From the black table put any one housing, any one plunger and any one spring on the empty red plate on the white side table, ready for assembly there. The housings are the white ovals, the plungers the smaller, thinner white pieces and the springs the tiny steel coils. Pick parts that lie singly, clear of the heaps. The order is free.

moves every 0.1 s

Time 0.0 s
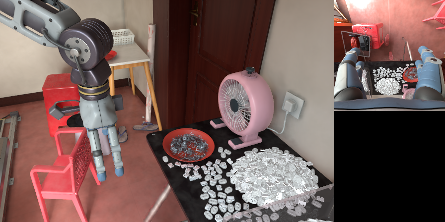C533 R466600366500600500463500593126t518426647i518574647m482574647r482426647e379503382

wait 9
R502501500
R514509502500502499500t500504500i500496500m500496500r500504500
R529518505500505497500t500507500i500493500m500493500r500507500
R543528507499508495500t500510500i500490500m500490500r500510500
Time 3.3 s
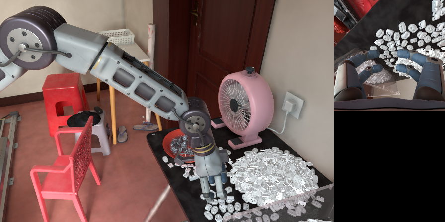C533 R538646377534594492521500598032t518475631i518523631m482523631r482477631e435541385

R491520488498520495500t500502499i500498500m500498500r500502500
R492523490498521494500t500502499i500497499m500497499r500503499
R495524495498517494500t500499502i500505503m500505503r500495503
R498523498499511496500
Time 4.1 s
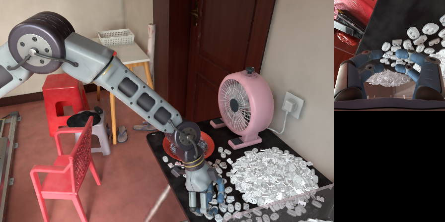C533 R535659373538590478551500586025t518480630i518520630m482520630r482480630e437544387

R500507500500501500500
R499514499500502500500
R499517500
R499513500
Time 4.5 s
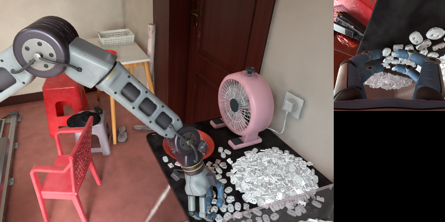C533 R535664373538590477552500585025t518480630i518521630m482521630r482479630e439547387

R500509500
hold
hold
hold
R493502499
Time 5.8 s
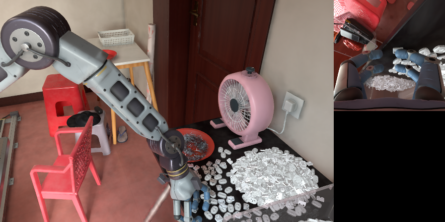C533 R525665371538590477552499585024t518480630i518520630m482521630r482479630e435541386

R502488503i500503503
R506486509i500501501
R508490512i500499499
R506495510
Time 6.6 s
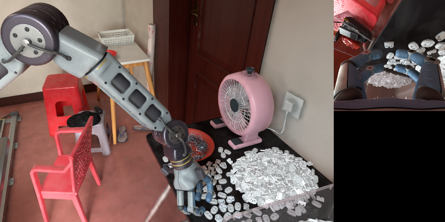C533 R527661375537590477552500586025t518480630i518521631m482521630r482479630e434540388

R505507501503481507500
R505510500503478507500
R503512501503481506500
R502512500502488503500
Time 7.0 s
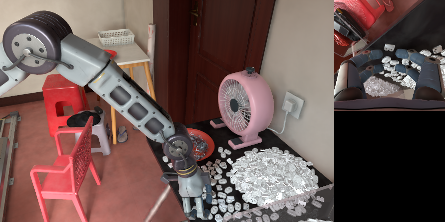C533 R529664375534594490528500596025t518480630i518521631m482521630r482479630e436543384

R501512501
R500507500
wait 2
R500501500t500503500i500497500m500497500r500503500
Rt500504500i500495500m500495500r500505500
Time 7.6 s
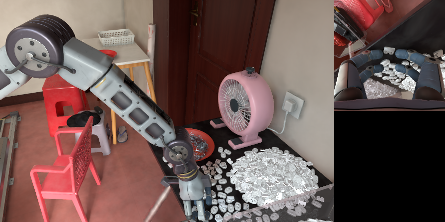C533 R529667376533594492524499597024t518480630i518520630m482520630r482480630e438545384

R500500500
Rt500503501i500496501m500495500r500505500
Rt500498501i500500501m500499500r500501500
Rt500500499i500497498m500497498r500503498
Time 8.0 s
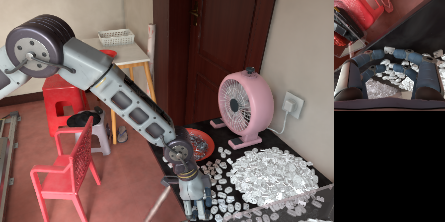C533 R529667376533594492524500597017t518483631i518516631m482515630r482485630e438545384

Rt500501498i500495497m500497498r500503498
R500500499
R500496499t500503499i500495499m500496499r500504499
R500492500t500504499m500496499r500504499
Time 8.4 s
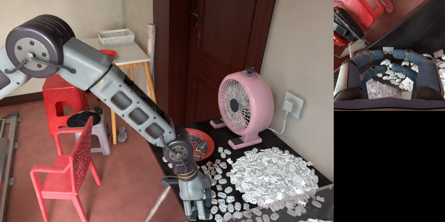C533 R529667376533594492524500597016t518483630i518515629m482512629r482488629e437545384

R500490500t500503499i500497499m500499500r500501500
R500489500
R500485500t500502499
R500479500
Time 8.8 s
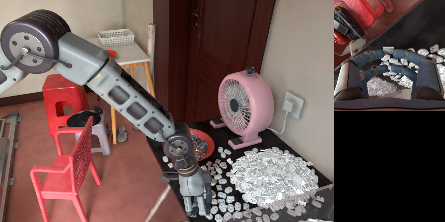C533 R529662376533594492524500597015t518483630i518515630m482511628r482489628e435542384

R500473500
R500469500
R500469500
R500473500
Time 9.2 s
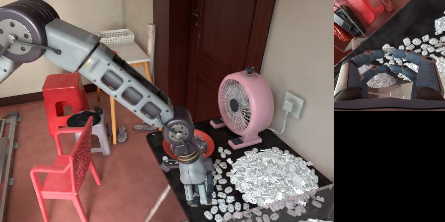C533 R529650376533594492524500597015t518483630i518515630m482511628r482489628e431536384

R500484500
hold
hold
hold
B500503501
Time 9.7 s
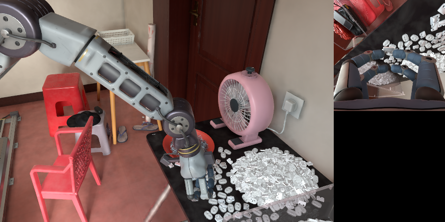C533 R529646376533594492524500597015t518483630i518515630m482511628r482489628e429534384

B500508504
B500514508
B500520511
B500526513
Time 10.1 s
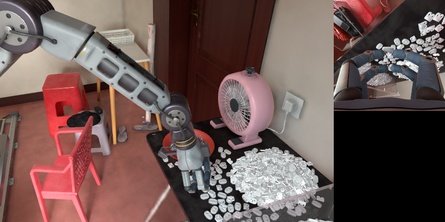C533 R527646385533594493522500597015t518483630i518515630m482511628r482489628e427534391

B501531516
B502537519
B502542522
B502548525
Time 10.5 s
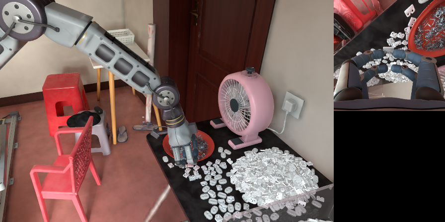C533 R520646412534594494517500598015t518483630i518515630m482511628r482489628e420534413

B504552527
B506556529
B507560531
R500499500 B508564533
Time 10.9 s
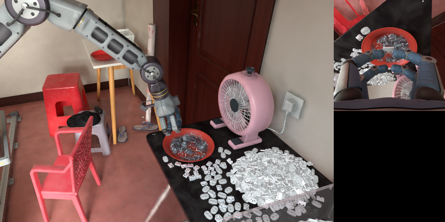C533 R510646447534594497510500599015t518483630i518515630m482511628r482489628e408534446

B510568534
B513570536
B516572537
B517574538
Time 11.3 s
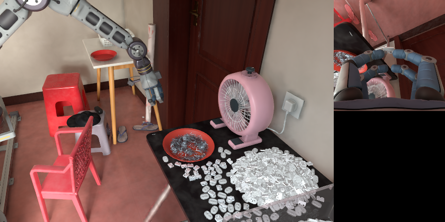C533 R491646505534594501499500600015t518483630i518515630m482511628r482489628e392534487

B519575538
B522575539
B525574539
B526574539
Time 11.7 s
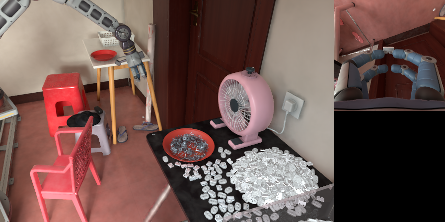C533 R469645560534594504488500599015t518483630i518515630m482511628r482489628e373534532

B528572538
B529570538
B530567537
B531564536
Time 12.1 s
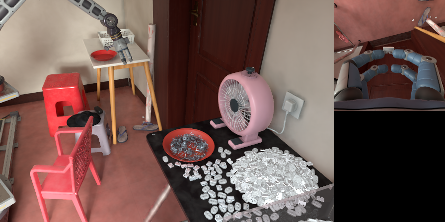C533 R445645613533594508477500597015t518483630i518515630m482511628r482489628e352534575

B532561535
B531557533
B531553531
B530548529
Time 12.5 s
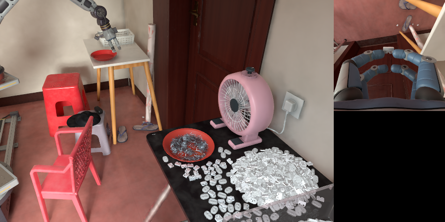C533 R422645659532594511468500595015t518483630i518515630m482511628r482489628e333534612

B529544527
B526540525
B524535522
B522530519
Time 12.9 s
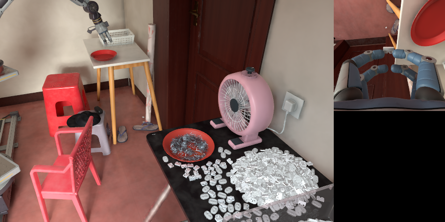C533 R403645692532594513461500592015t518483630i518515630m482511628r482489628e318534638

B519525516
B516520514
B513515511
B509511507
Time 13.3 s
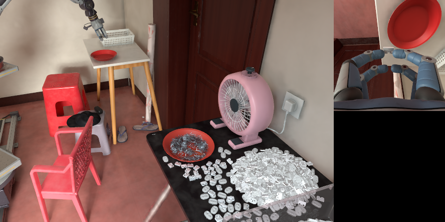C533 R392646710531594515458500591015t518483630i518515630m482511628r482489628e310534653

B505507504
hold
hold
hold
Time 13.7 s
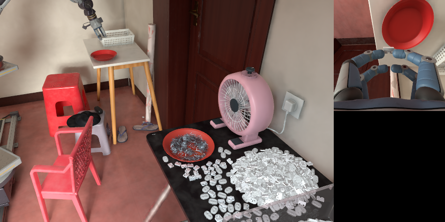C533 R390645713531594515457500590015t518483630i518515630m482511628r482489628e308534656

hold
R503510512
R507521526
R510532538
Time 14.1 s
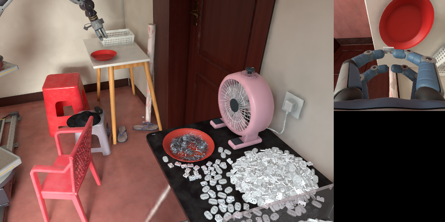C533 R392650718531594515457500590015t518483630i518515630m482511628r482489628e310539659

R511535542
R510541539
R508543532i500496498
R505541518t500503499i500495498m500499500r500501500
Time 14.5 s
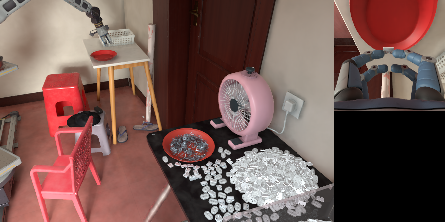C533 R396665733530594515457500590015t518483630i518515630m482511628r482489628e316557670

R502536507i500496498
R500521501
Rt500502499m500501500r500499500
hold
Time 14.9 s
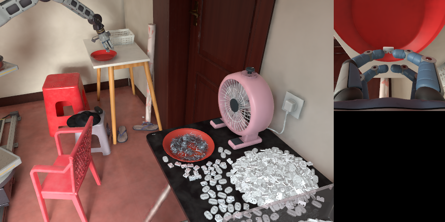C533 R396675735531594515457500590015t518483631i518515630m482510628r482490628e318564673

hold
R500508500
R499516500
R498522500
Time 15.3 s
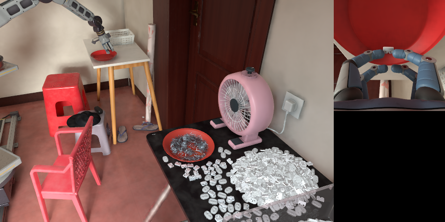C533 R396679735531594515457500590015t518483631i518514630m482511629r482489629e318566674

R498519500
R499517499
R500512499
R500506500
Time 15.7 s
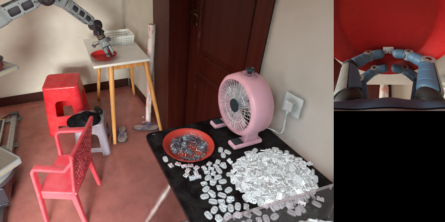C533 R395685735531594515457500590015t518483631i518514630m482511629r482489629e319570675

hold
hold
hold
Ri500497499
R500499500t500501500i500499500
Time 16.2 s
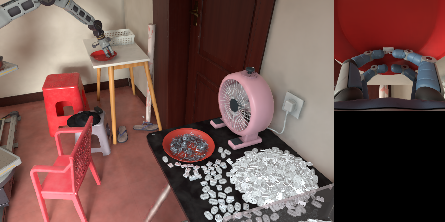C533 R395685735531594515457500590015t518483631i518515630m482511629r482489629e319570675

Rt500499500i500501500
Rm500501500r500499500
Rt500498500i500502500m500502500r500498500
R500498500t500497500i500504500m500506501r500494501
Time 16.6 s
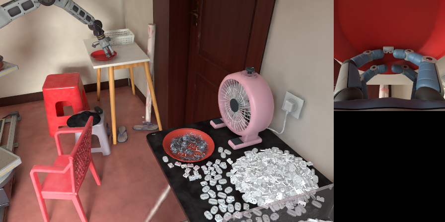C533 R395685735531594515457500590018t518482631i518516630m482512629r482488629e319570675

R500494500t500495500i500506500m500509501r500491501
R500488500t500497500m500508502r500492502
R500479500500499500500
R500470500500497500500
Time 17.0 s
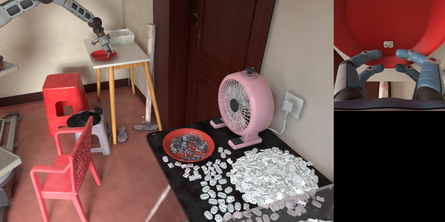C533 R395679735531594515456500590027t518478631i518521630m482521630r482479630e319567674

R501462500501489500500
R502459501501481500500
R504459502502475499500
R504463503503474498500
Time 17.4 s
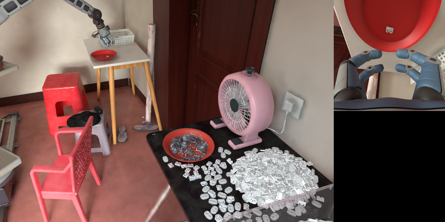C533 R396663736526593525433499575027t518478631i518521630m482521631r482479631e317557669

R506464504503474497500
R506464507503475496500
R507465508504477496500
R506469507503482497500
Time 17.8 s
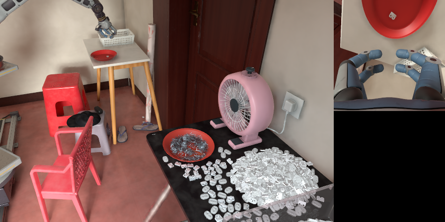C533 R398648739520590537413500549027t518478631i518521630m482521631r482479631e317551664

R504481504502489498500
R502492502
hold
hold
hold
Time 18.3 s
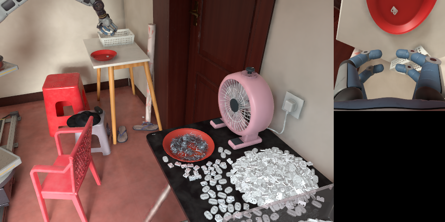C533 R399645740519590540410500543027t518478631i518521630m482521631r482479631e318551663

B498497496
B493492490
B488486483
B484480476
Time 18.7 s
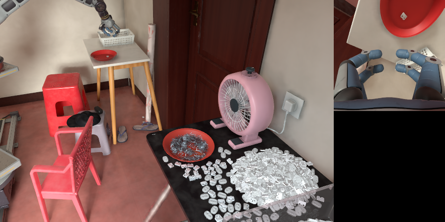C533 R407645729521590539411500546027t518478631i518521630m482521631r482479631e322551656

B480474468
B475468462
B472462456
B470456451
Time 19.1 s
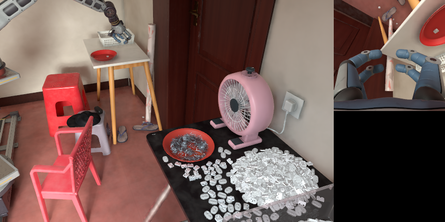C533 R434645689525590536417500556027t518478631i518521630m482521631r482479631e339551630

B468450446
B467444442
B468439438
B469435435
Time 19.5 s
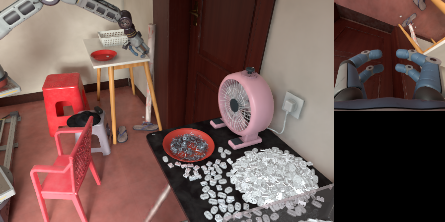C533 R469645625530590532427500569027t518478631i518521630m482521631r482479631e365551584

B471432434
B474430433
B477428433
B481428433
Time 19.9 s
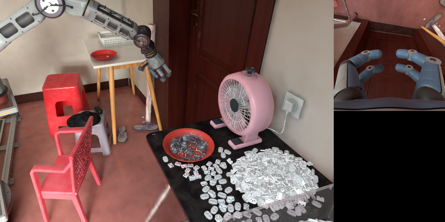C533 R501645547536590526442500581027t518478631i518521630m482521631r482479631e389551527

B485429435
B488432437
B492435441
B496439444
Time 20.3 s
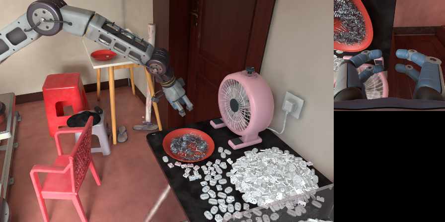C533 R521645473540590519457500590027t518478631i518521630m482521631r482479631e407551471

B499445449
B500451454
B502458460
B503465466
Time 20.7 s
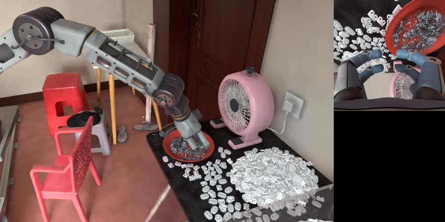C533 R529645425542590514468500595027t518478631i518521630m482521631r482479631e417551430

B503473473
B502480480
B502487488
hold
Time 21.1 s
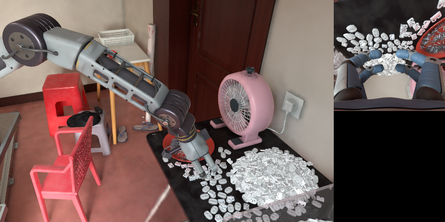C533 R532645399543590512474500597027t518478631i518521630m482521631r482479631e421551411

hold
hold
hold
hold
